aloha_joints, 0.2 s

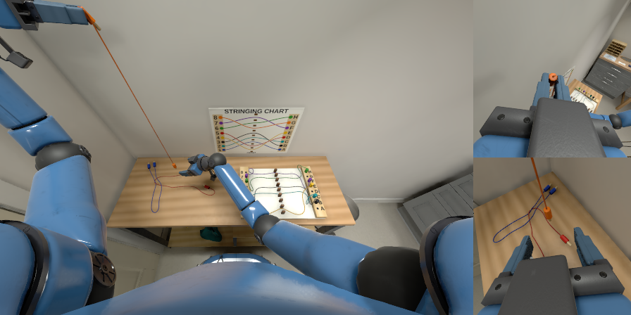R joints -35 25 78 33 -58 -41, 551 247 935, 28 77 -57, 94 -34 0, 75. L joints 40 72 91 91 -103 -17, 577 350 1509, 56 -80 -21, -82 -58 0, 14. Torso joints 679. Base. Camera 105 0 1597, 60 -1 -80, -1 -100 0
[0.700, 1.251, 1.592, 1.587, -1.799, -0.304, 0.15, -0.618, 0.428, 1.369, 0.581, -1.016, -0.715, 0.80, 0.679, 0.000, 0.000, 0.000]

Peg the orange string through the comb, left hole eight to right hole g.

[0.700, 1.251, 1.593, 1.588, -1.798, -0.303, 0.00, -0.662, 0.531, 1.176, 0.579, -0.915, -0.729, 0.67, 0.679, 0.000, 0.000, 0.000]
